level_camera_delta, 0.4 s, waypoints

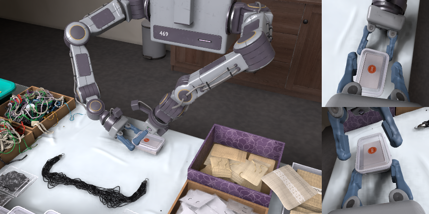R -91 697 822, 80 44 -41, -45 0 -89, 59. L -65 658 809, -52 81 27, 45 0 89, 72. Base. Camera 714, -1 56 83, 100 1 0

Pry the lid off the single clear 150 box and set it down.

R500500500500500500490 L497519502500502500500 B500500500
